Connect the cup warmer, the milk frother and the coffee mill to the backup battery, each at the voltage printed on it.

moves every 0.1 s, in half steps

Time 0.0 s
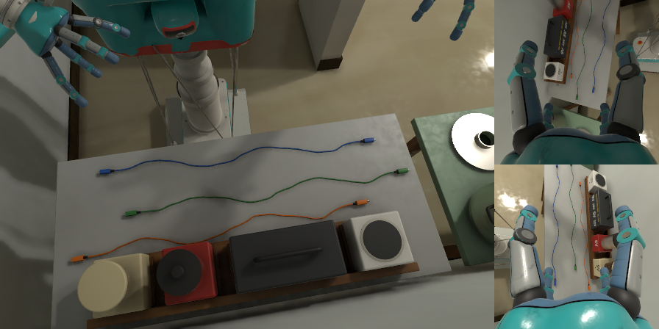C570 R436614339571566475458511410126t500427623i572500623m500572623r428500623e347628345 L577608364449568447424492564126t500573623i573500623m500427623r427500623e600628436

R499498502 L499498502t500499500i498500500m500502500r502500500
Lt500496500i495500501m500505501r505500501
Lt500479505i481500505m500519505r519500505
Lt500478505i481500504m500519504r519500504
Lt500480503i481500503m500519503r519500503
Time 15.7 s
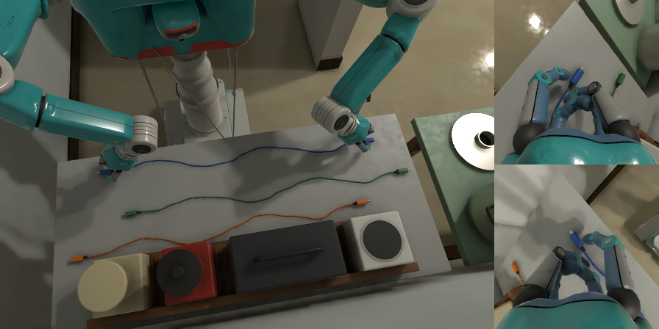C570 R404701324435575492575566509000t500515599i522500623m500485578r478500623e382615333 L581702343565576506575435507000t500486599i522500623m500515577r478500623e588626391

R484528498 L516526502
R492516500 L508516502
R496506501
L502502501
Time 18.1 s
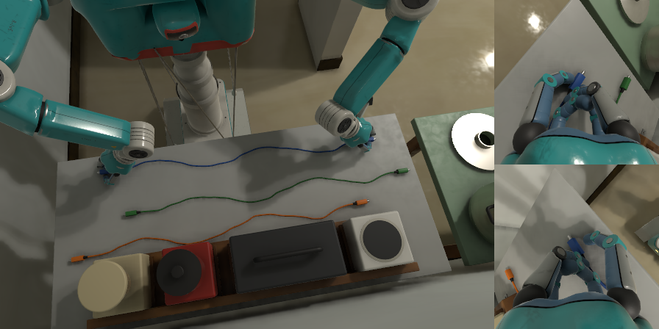C570 R401705323435575492575566508000t500515600i522500623m500485577r479500623e381618332 L583705343565576506575435507000t500485599i513500623m500515577r489500623e588628391

Li488500496r513500495
L499496502i486500494r514500493
hold
hold
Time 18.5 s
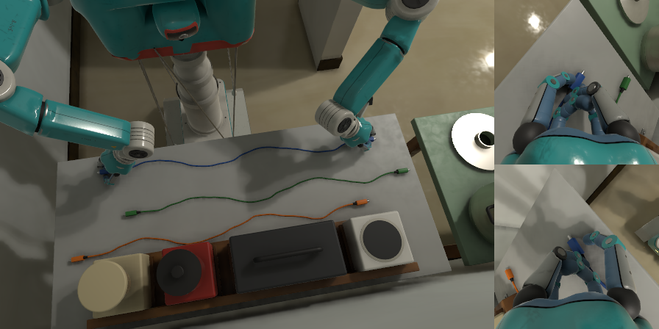C570 R401705323435575492575566508000t500515599i522500623m500485577r479500623e381618332 L583705343565576506575435507000t500485599i512500624m500515577r490500623e588628391

hold
Rt500508488i492500501r508500501
Rt500509486i491500500r510500499
Ri490500499r511500498
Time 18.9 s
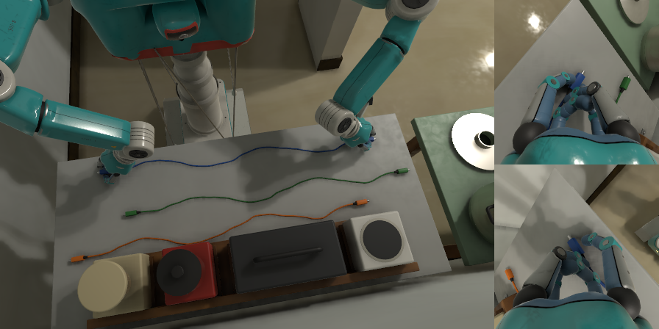C570 R401705323435575492575566508000t500515599i517500624m500485577r483500624e381618332 L583705343565576506575435507000t500485599i512500624m500515577r490500623e588628391

Ri488500497r513500496
Ri488500496r512500496
Ri488500495r512500495
Ri487500494r513500494
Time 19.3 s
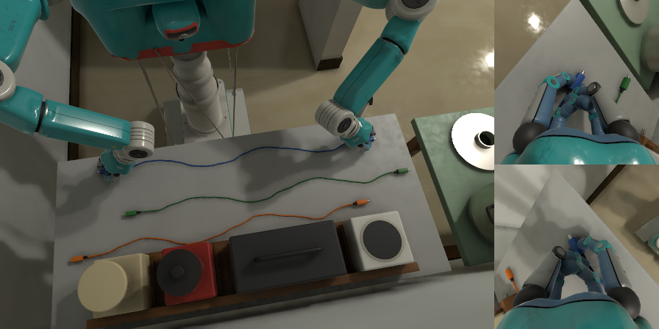C570 R401705323435575492575566508000t500515600i511500623m500485577r490500623e381618332 L583705343565576506575435507000t500485599i512500624m500515577r490500623e588628391

hold
hold
R499474504 L497472503500502500500e501478502
R503450505500496500500r513500493 L491446504500504500500
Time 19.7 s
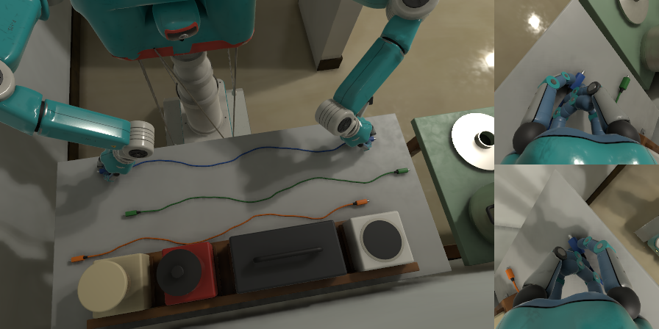C570 R401703323435575492575566508000t500515599i511500624m500485577r490500624e380617333 L583703344565576505575435507000t500485600i512500624m500515577r490500623e588626391

R518440501500482500500 L467438491500518500500
R536442491500468500500 L444444478500532500500
R546454484499458502500e533464507 L428458468500540500500
R553466479499454502500 L423468462500542500500
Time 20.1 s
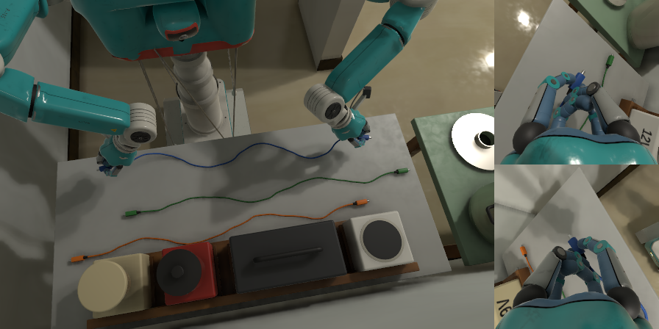C570 R408692321438575478571566524000t500515600i511500624m500485577r490500624e383608334 L572692339565576491575435491000t500485598i512500624m500515577r490500623e587620390

R553474479500452500500 L423476462500542500500
R554478478500452500500 L421480462500544500500
R554480476498452499500 L422482460500546500500
R554482476498450499500 L424484460500546500500
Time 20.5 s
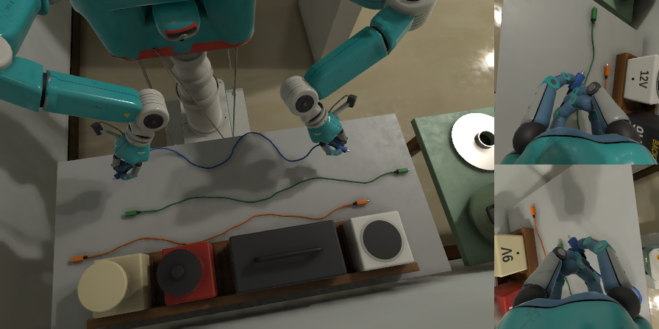C570 R420688315449575458558566548000t500515598i511500624m500485577r490500624e389605335 L555688330559576471568435466000t500485599i512500624m500515577r490500623e582619383

R553484475500450500500 L424486460500544500500e475494470
R553488475500452500500 L424488460498544499500e471494469
R553492473498452499500 L424492458498544499500e473494472
R553496473498452499500 L426498461500544500500e476500475
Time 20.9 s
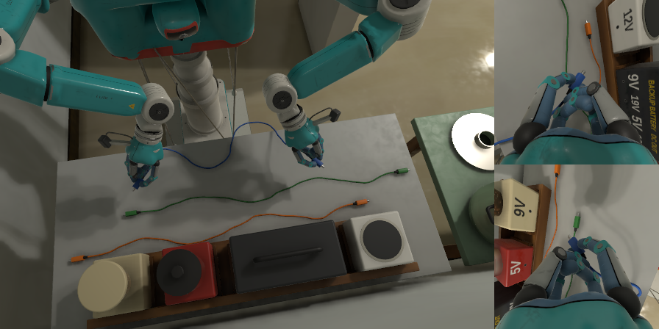C570 R433686308469575442536566566000t500515599i511500624m500485577r490500624e391603336 L538686321546575453553434446000t500485599i512500624m500515577r490500623e575618376

R553498473500452500500 L424500458500544500500e474504474
R552500471500452500500 L425500456499544502500e475504477
R552504471500450500500 L425504455499544502500e473506476
R550506468498452499500 L430504454500544500500e473508476
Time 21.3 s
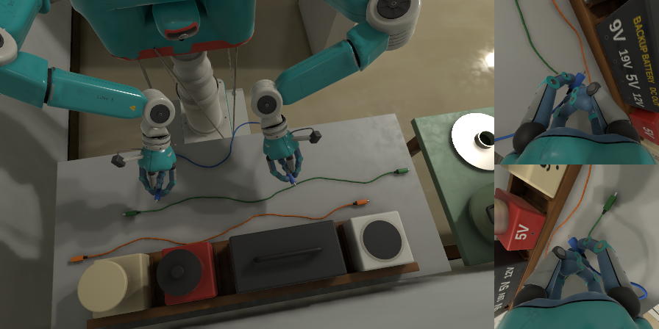C570 R445687302492576435509565575000t500515600i511500624m500485577r490500624e391603336 L521687311527576440532434432000t500485599i512500624m500515577r490500623e569619370

R544506469498460499500 L439506456500538500500e475506479
R537506471500468500500 L450506461498530501500
R525504476500476500500 L465504470498522501500
R517502484500484500500 L479504480500514500500
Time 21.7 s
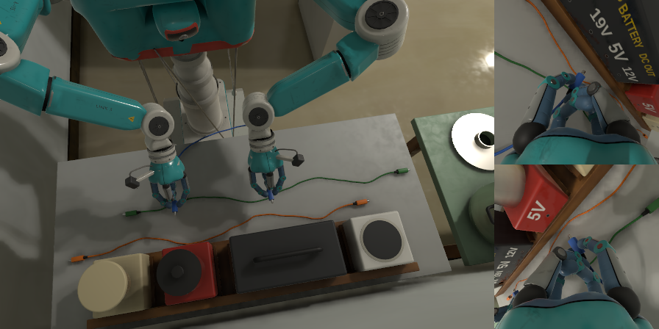C570 R454689295508576435490566575000t500515599i511500624m500485577r490500624e391606335 L509689302512575435515434426000t500485600i512500624m500515577r490500623e564621366

R508500492 L491500489500508500500
hold
R499496502499500498500
hold
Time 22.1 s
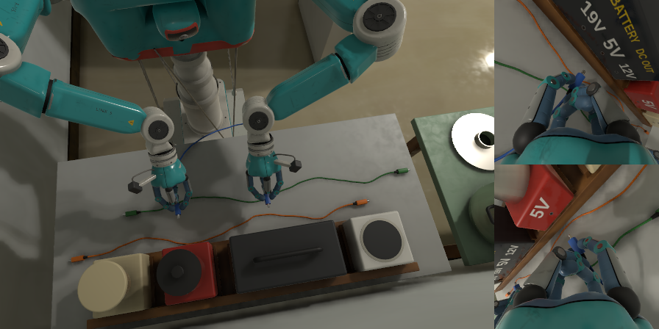C570 R455689294511575435488566574000t500515600i511500624m500485577r490500624e391606335 L508689300510575435512434426000t500485598i512500624m500515577r490500623e564621366

hold
hold
hold
hold
R508502479 L497500481
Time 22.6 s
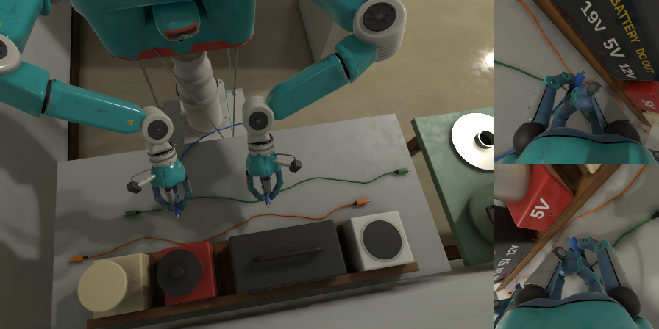C570 R455689293511575435488566574000t500515599i511500624m500485577r490500624e391606335 L508689300510575435513434426000t500485600i512500624m500515577r490500623e564621366

R516506459 L495504459
R518508451 L491508450
R517506453 L492506454
R513502468500500500500 L494502469
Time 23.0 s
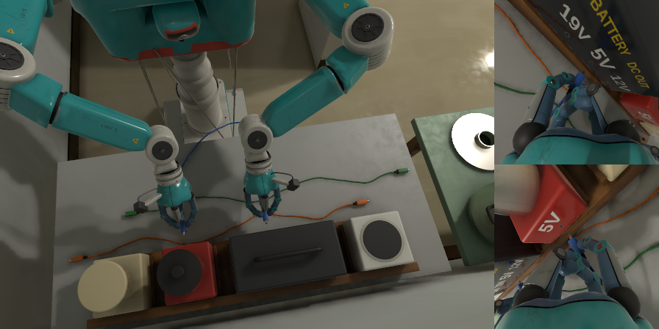C570 R459691283511575435488566574000t500515599i511500624m500485577r490500624e394611334 L506691290510576435513434426000t500485598i512500624m500515577r490500623e559624363

R507500481e512504501 L498500483
R504498493 L500498494
hold
hold
hold
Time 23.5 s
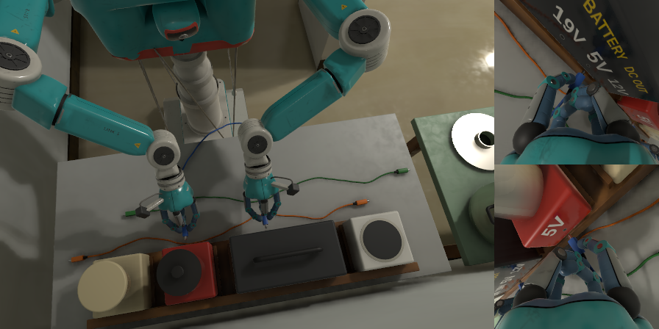C570 R460692281511575435488566575000t500515598i511500624m500485577r490500624e396611334 L506692288510575435513434426000t500485599i512500624m500515577r490500623e557625362

L500496500
hold
hold
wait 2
R504498493 L499498496
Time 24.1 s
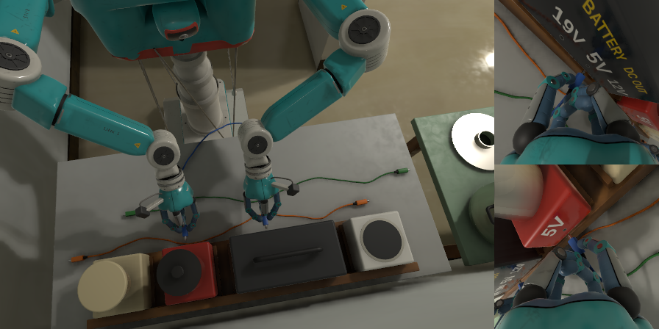C570 R460692281511575435489566574000t500515599i511500624m500485577r490500624e396611334 L506691288510575435513434426000t500485598i512500624m500515577r490500623e557625362

R506502485 L500498492
R505502489 L500498492
R504498495 L502498494
R503498497 L499498496
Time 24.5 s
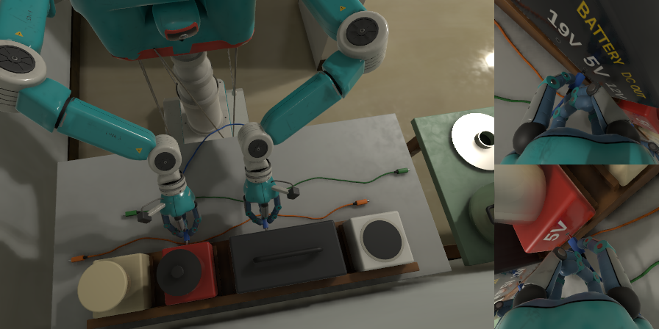C570 R461692278511575435489566575000t500515598i511500624m500485577r490500624e397613334 L506692286510575435513434426000t500485599i512500624m500515577r490500623e556625361

R503500497 L499500498
R503502497 L499502498
R501500498 L499500498
R501498498 L499498496
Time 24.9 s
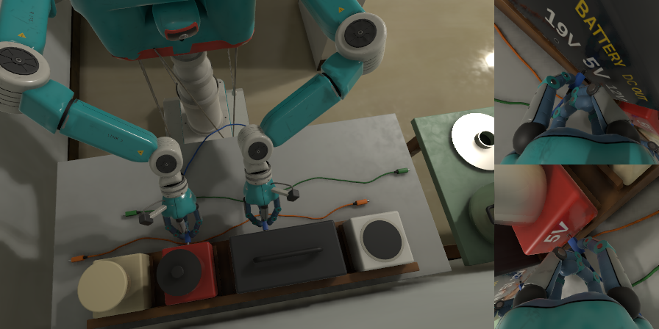C570 R461693277511575435488566575000t500515599i511500624m500485577r490500624e398614334 L506693285510575435513434426000t500485599i512500624m500515577r490500623e556626361

R499496496 L499496496
hold
L501496498
hold
hold
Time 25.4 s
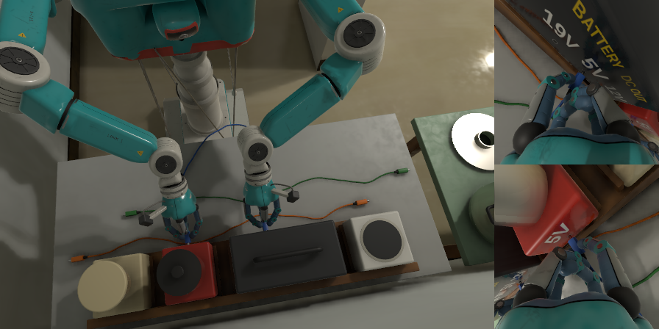C570 R461693277511575435488566574000t500515599i511500624m500485577r490500623e398614334 L506692284510575435513434426000t500485599i512500624m500515577r490500623e555626361

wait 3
L501496496
hold
L501496496
hold
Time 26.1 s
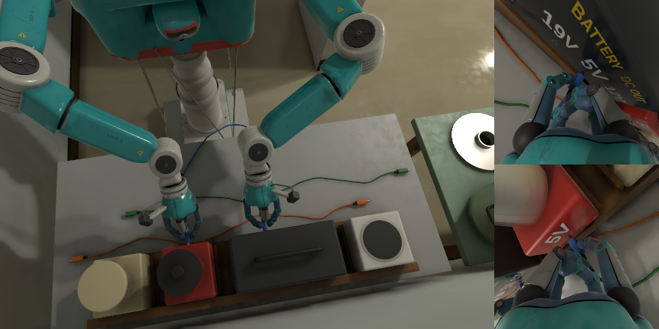C570 R461693277511575435488566574000t500515599i511500624m500485577r490500623e398614334 L506692284510576435513434426000t500485598i512500624m500515577r490500623e555626361

hold
hold
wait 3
R499496496 L502496494
R500496492 L504496493
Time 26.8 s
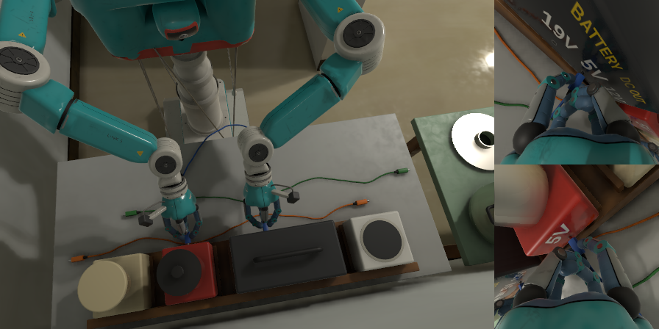C570 R461693277511575435488566574000t500515599i511500624m500485577r490500623e398614334 L506692284510576435513435425000t500485599i512500624m500515576r491500623e555626361

R500494492 L504494493e498492499
R500494492 L504494493
L504494493
R500498494 L504496493
